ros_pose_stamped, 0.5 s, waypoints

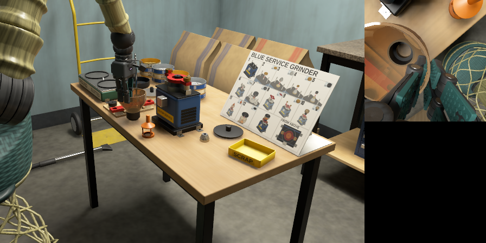R 583 30 117, -1 0 -100, -93 -37 0, 7. Base. Camera -152 -1059 611, 63 66 -41, 73 -68 2
pose: {position: {x: 0.5827, y: 0.0297, z: 0.1174}, orientation: {x: 0.827, y: -0.562, z: -0.003, w: 0.000}}
gripper: {position: 0.0074}
base: {forward: 0.0000, left: 0.0000, turn_left: 0.000}

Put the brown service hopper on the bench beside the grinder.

pose: {position: {x: 0.5821, y: 0.0296, z: 0.1077}, orientation: {x: 0.827, y: -0.562, z: -0.001, w: 0.002}}
gripper: {position: 0.0000}
base: {forward: 0.0001, left: 0.0000, turn_left: 0.000}
